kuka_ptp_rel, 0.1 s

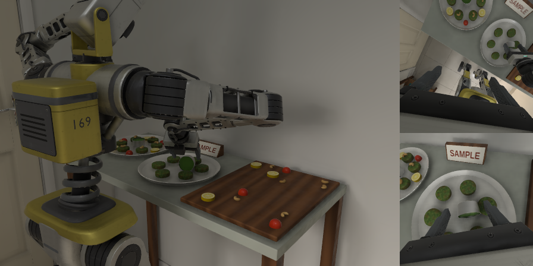R joints 78 26 -105 123 -153 74 -92, 410 -2 66, 60 25 -76, 39 -92 0, 78. L joints 125 64 -70 140 -47 108 -83, 218 218 332, 14 3 -99, 20 -98 0, 110. Torso joints 454. Base. Camera -491 -678 462, 79 54 -27, 56 -83 0

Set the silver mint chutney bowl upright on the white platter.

R: PTP_REL {A1 -0.78, A2 -0.14, A3 -0.55, A4 -0.71, A5 -1.07, A6 -0.50, A7 0.24}
R: GRIP(71.8)
